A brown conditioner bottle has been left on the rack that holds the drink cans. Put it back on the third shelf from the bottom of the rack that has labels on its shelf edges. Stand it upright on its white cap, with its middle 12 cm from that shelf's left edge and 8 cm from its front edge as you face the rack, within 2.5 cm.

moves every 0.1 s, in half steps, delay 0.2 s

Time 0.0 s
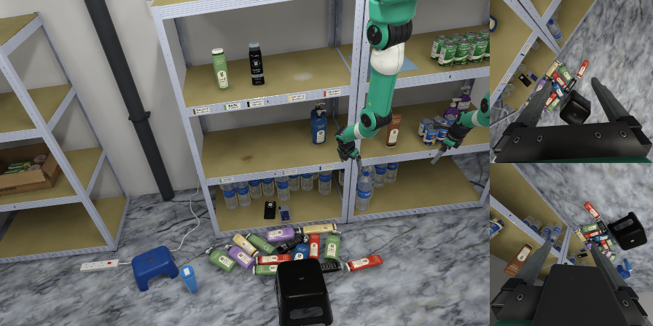C539 R686781575482595526434508425080e692678517 L590781575523593528569505428080e593678520

hold
B500500502
B500500509
B500500519
B500500529
B500500538
B500500547
B500500556
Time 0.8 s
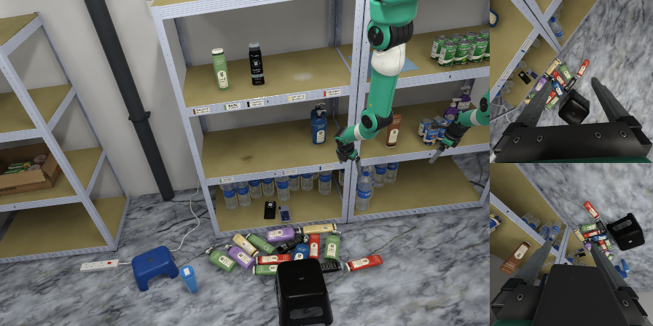C539 R682781577481595525439508421080e693678521 L587781571522593530573505432080e593678517

B500500563
B500500570
B500500575
B500500580
B500500583
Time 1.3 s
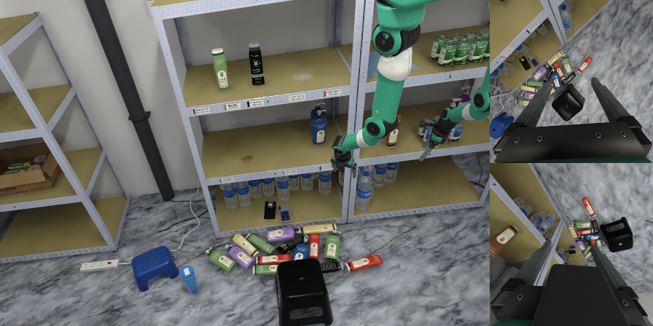C539 R670781584476595520457508410080e691678532 L578781558515593534586505449080e595678505

B500500586
B500500587
B500500587
B500500586
B500500584
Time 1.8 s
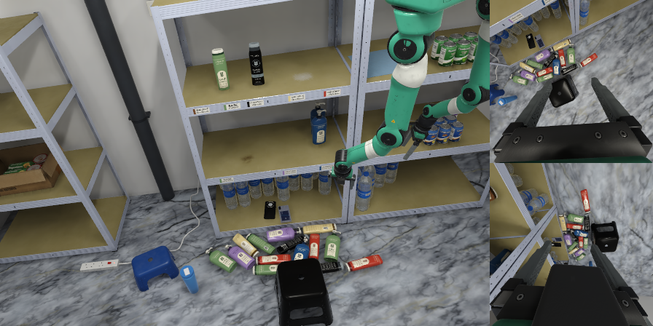C539 R650781589471595512485508401080e686678546 L569781537504593537597504477080e602678492

B500500581
B500500577
B500500572
B500500565
B500500557
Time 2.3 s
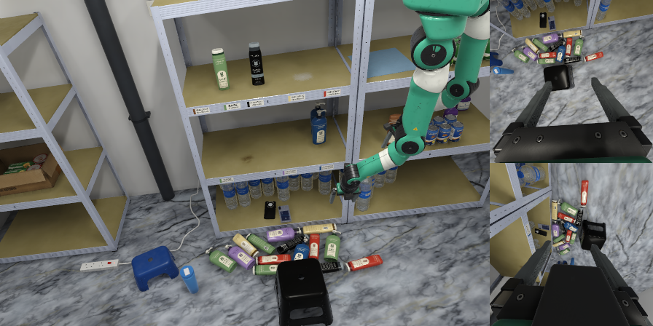C539 R630781588469595504514508401080e677678557 L568781515494593536600504506080e611678481

B500500549
B500500541
B500500532
B500500522
B500500512
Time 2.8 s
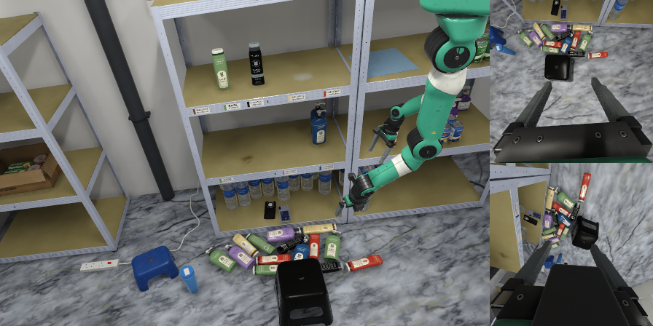C539 R618781585469595498531508405080e671678562 L570781502487593534597505524080e618678477

hold
hold
hold
R500502500 L500502500
R500508500e500508500 L500508500e500508500
R500518500e500518500 L500518500e500518500
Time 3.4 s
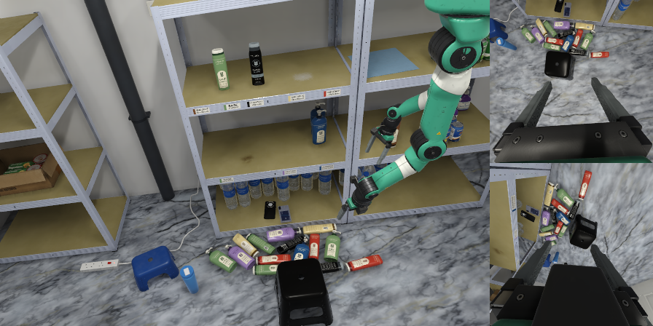C539 R616781584469595497534508406080e670678562 L571781500486593534596505527080e619678476

R500530500e502532499 L500530500e502532499
R500542500e502542499 L500540500e502542499
R500552500e498550501 L500552500e498550501
R500562500e493554505 L500562500e489554500
R500566500e491556506 L500566500e486554501
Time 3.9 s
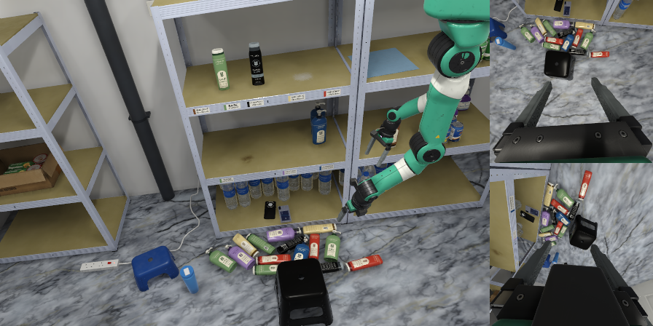C539 R616786584469595497534508406080e670684562 L571786500486593534596505527080e619684476

R498562501e493556505 L498562501e491554499
R500560500e495556504 L498560501e494556500
R500558500e498556501 L500558500e498556501
R500554500e502556499 L500556500e502556499
R500554500e502556499 L500556500e502556499
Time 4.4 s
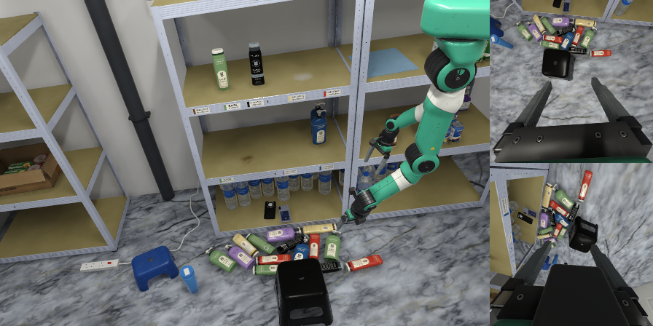C539 R616800584469595497534508406080e668695563 L571800500486593534596505527080e617695476

R500556500e500556500 L500556500e500556500
R502556499e500556500 L502556499e502556499
R500558500e498556501 L500556500e500556500
R500554500e502556499 L500554500e502556499
R500554500e502556499 L500554500e502556499
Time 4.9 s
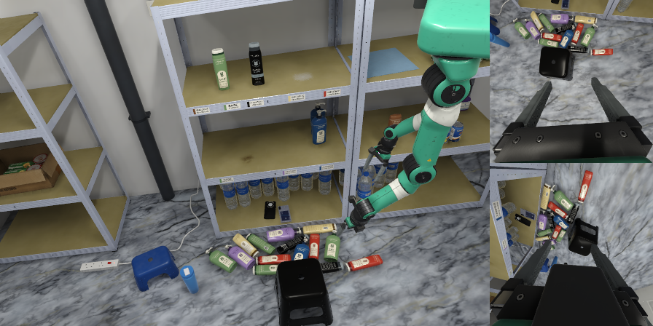C539 R616810584469595497534508406080e668706563 L571810500486593534596505527080e617706476

R500554500e500556500 L500556500e500556500
R500554500e502556499 L500554500e502556499
R500556500e500556500 L500556500e500556500
R500556500e500556500 L500556500e500556500
R500558500e498556501 L502558499e498556501
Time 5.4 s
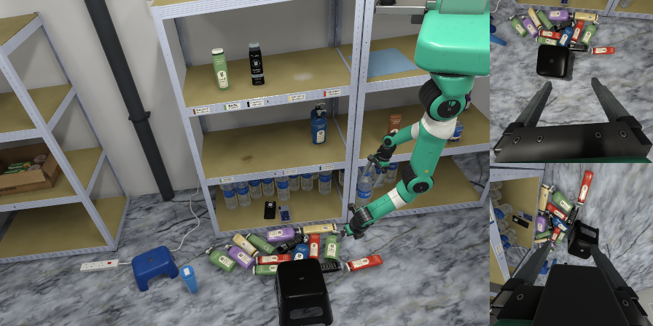C539 R616822584469595497534508406080e669718563 L571822500486593534596505527080e617718476

R500556500e500556500 L500556500e500556500
R500554500e502556499 L500554500e502556499
R500554500e502556499 L498554501e502556499
R500556500e500556500 L500556500e500556500
R500556500e500556500 L500556500e500556500
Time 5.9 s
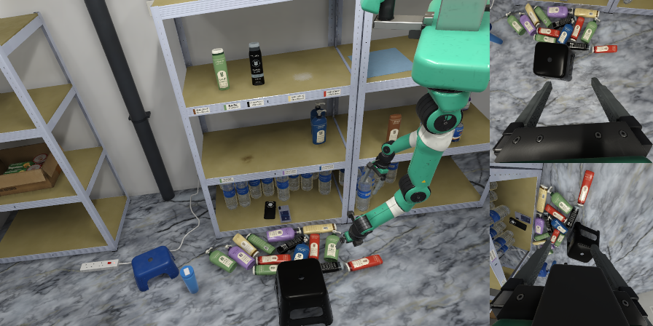C539 R616834584469595497534508406080e669729563 L571834500486593534596505527080e617729476

R500556500e500556500 L500556500e502556499
R500552500e504556499 L500552500e504556500
R500548500e509556494 L502546499e511556500
R500538500e510550494 L500538500e514550499
R500526500e509536494 L500526500e513536499
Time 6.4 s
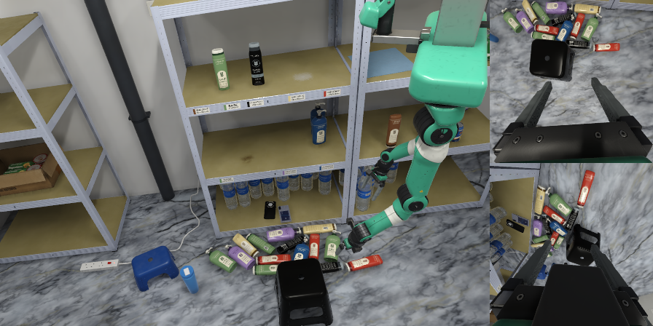C539 R616844584469595497534508406080e669740563 L571844500486593534596505527080e618740476

R500514500
L500506500
hold
hold
hold
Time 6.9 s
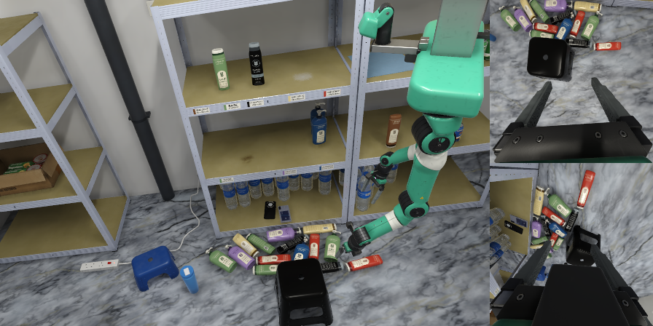C539 R616848584469595497534508406080e670745562 L571848500486593534596505527080e620745476

R507500506502498499500
R515498516505494496500
R528494534512486493500
R541488550519480488500
R554484567525474486500
R561478577528470483500
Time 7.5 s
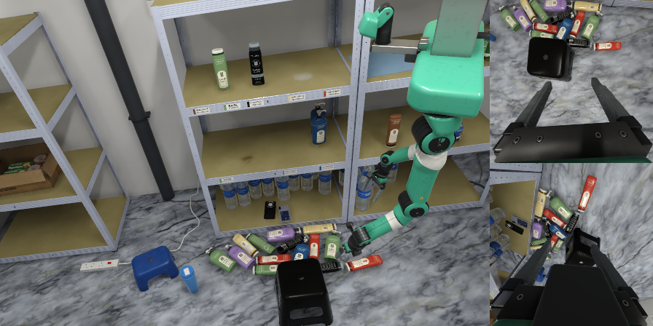C539 R620847588472596500540512409080e671745561 L571848500486593534596505527080e619745476

R567476583529466482500
R569472587531466479500
R569470589531466479500
R569466589531466479500
R571462588530464477500
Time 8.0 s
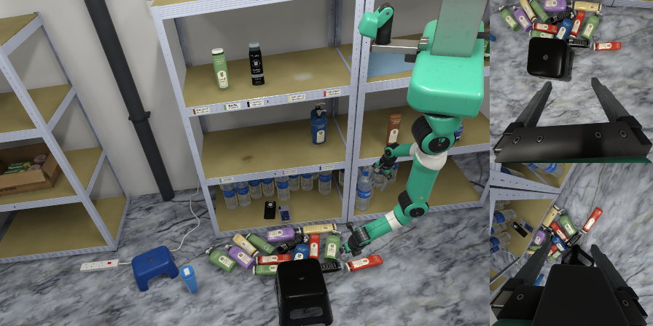C539 R633842604481597513561522424080e671744557 L571848500486593534596505527080e619745476

R570460591528464478500
R570456591527464476500
R569454593527466476500
R570450595527466476500
R570448595527464476500
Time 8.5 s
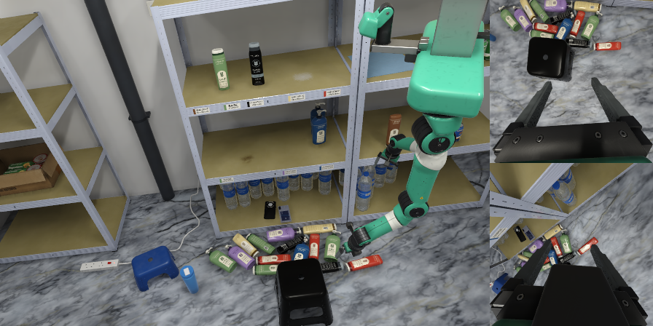C539 R646834622490595528581524446080e669744554 L571848500486593534596505527080e619745476

R570446595527464476500
R569446593526464474500
R569444593526464474500
R570442595525464475500
R570442595525466475500
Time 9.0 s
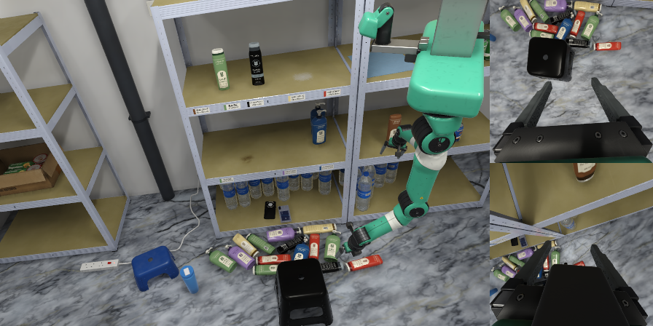C539 R662822642496589545595516475080e666745557 L571848500486593534596505527080e619745476

R569444593525466475500
R562448585524468478500
R555454575521472481500
R542466557516478485500
R528478538511486489500
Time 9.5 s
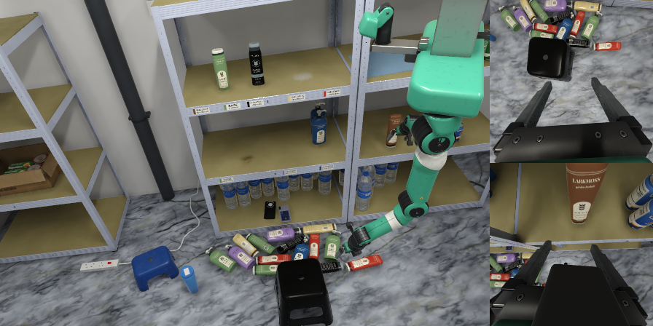C539 R673813658497583556600505497080e665745565 L571848500486593534596505527080e619745476

R514488520506492493500
hold
hold
hold
hold
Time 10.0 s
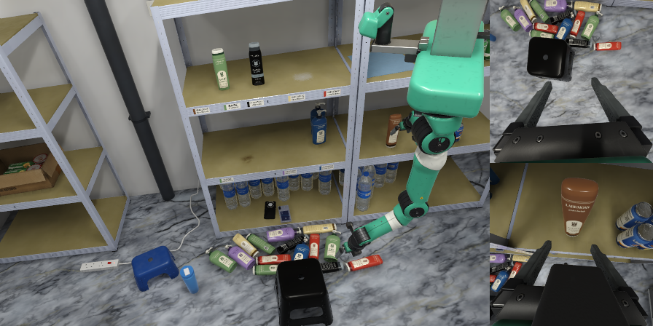C539 R677810663498580560600500504080e666745568 L571848500486593534596505527080e619745476

R502504510
R502510523
R503518546
R503528563503500501500
R503532578
R503534583
R501532584
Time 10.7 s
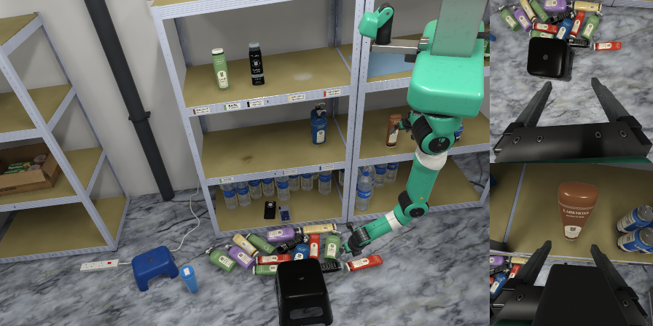C539 R678813670497579561600500504080e668744578 L571848500486593534596505527080e619745476

R499530580
R497524570
R497516559
R496510545
R498506533
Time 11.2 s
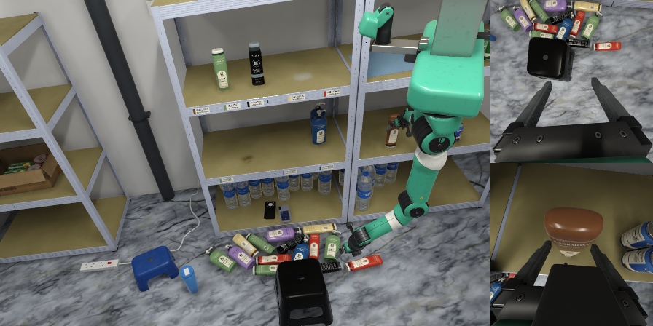C539 R678819686497579561600500504080e671737599 L571848500486593534596505527080e619745476

R499502520
hold
hold
R500502500500500500460
R500500500500500500460
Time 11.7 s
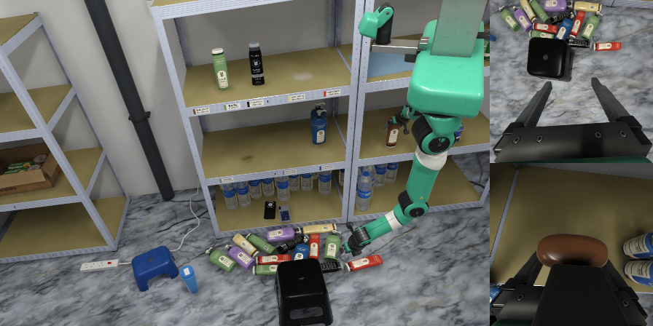C539 R678820692497579561600500504080e672732608 L571848500486593534596505527080e619745476

R501500502500500500460
hold
R500500500500500500460
R500500500500500500490
R500500500500500500490
